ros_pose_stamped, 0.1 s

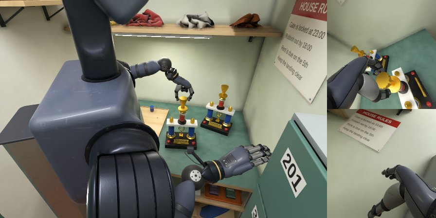R 468 -83 1138, 84 -2 -54, 54 -2 84, 96, tips 15 -12 123, 21 106 124, 4 106 125, -13 107 122, -28 104 102. L 422 405 1123, 0 0 -100, -97 22 0, 47, tips 16 -16 125, 24 -78 125, 6 -78 125, -10 -39 64, -21 -39 58. Base. Camera 78 -360 1602, 24 80 -55, 96 -29 -1
right_pose: {position: {x: 0.4679, y: -0.0831, z: 1.1376}, orientation: {x: 0.628, y: 0.611, z: 0.336, w: 0.345}}
right_gripper: {position: 0.0960}
right_thumb: {thumb_x: 0.0150, thumb_y: -0.0121, thumb_z: 0.1230}
right_index: {index_x: 0.0211, index_y: 0.1057, index_z: 0.1242}
right_middle: {middle_x: 0.0039, middle_y: 0.1064, middle_z: 0.1253}
right_ring: {ring_x: -0.0125, ring_y: 0.1067, ring_z: 0.1216}
right_little: {little_x: -0.0282, little_y: 0.1044, little_z: 0.1022}
left_pose: {position: {x: 0.4221, y: 0.4049, z: 1.1231}, orientation: {x: 0.623, y: -0.782, z: 0.001, w: 0.001}}
left_gripper: {position: 0.0465}
left_thumb: {thumb_x: 0.0156, thumb_y: -0.0161, thumb_z: 0.1246}
left_index: {index_x: 0.0241, index_y: -0.0776, index_z: 0.1254}
left_middle: {middle_x: 0.0061, middle_y: -0.0776, middle_z: 0.1254}
left_ring: {ring_x: -0.0098, ring_y: -0.0392, ring_z: 0.0636}
left_little: {little_x: -0.0213, little_y: -0.0387, little_z: 0.0576}
base: {forward: 0.0000, left: 0.0000, turn_left: 0.000}

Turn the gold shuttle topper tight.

right_pose: {position: {x: 0.4685, y: -0.0830, z: 1.1374}, orientation: {x: 0.628, y: 0.611, z: 0.336, w: 0.345}}
right_thumb: {thumb_x: 0.0149, thumb_y: -0.0120, thumb_z: 0.1231}
right_index: {index_x: 0.0211, index_y: 0.1056, index_z: 0.1243}
right_middle: {middle_x: 0.0039, middle_y: 0.1063, middle_z: 0.1253}
right_ring: {ring_x: -0.0126, ring_y: 0.1067, ring_z: 0.1216}
right_little: {little_x: -0.0282, little_y: 0.1043, little_z: 0.1022}
left_pose: {position: {x: 0.4237, y: 0.4042, z: 1.1231}, orientation: {x: 0.779, y: -0.627, z: -0.001, w: 0.000}}
left_gripper: {position: 0.0463}
left_thumb: {thumb_x: 0.0154, thumb_y: -0.0158, thumb_z: 0.1247}
left_index: {index_x: 0.0241, index_y: -0.0778, index_z: 0.1254}
left_middle: {middle_x: 0.0070, middle_y: -0.0775, middle_z: 0.1254}
left_ring: {ring_x: -0.0098, ring_y: -0.0396, ring_z: 0.0651}
left_little: {little_x: -0.0207, little_y: -0.0389, little_z: 0.0589}
base: {forward: -0.0001, left: 0.0000, turn_left: 0.000}
